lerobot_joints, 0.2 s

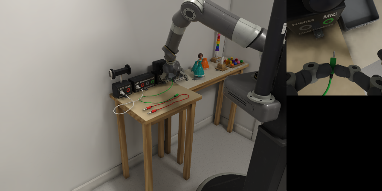R joints -52 57 -37 97 13 24 103, 679 182 60, 37 -23 -90, -9 -97 21, 3, tips 0 -17 159, 30 95 176, 0 9 160, -30 95 176. Torso joints 791. Camera -629 768 703, 85 -24 -47, -29 -96 -4
{"j1.pos": -52.4, "j2.pos": 57.2, "j3.pos": -36.6, "j4.pos": 96.8, "j5.pos": 12.7, "j6.pos": 24.4, "j7.pos": 103.2, "grip.pos": 2, "thumb_x.pos": 0.0, "thumb_y.pos": -17.4, "thumb_z.pos": 159.2, "index_x.pos": 30.3, "index_y.pos": 94.9, "index_z.pos": 175.9, "middle_x.pos": 0.0, "middle_y.pos": 9.4, "middle_z.pos": 160.0, "ring_x.pos": -30.3, "ring_y.pos": 95.0, "ring_z.pos": 175.9, "t1.pos": 791.0}

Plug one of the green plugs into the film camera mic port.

{"j1.pos": -45.6, "j2.pos": 54.4, "j3.pos": -30.3, "j4.pos": 97.8, "j5.pos": 11.5, "j6.pos": 18.1, "j7.pos": 94.9, "grip.pos": 0, "thumb_x.pos": 0.0, "thumb_y.pos": 5.8, "thumb_z.pos": 141.7, "index_x.pos": 30.3, "index_y.pos": 95.4, "index_z.pos": 175.9, "middle_x.pos": 0.0, "middle_y.pos": -23.2, "middle_z.pos": 133.3, "ring_x.pos": -30.3, "ring_y.pos": 95.2, "ring_z.pos": 175.8, "t1.pos": 790.9}
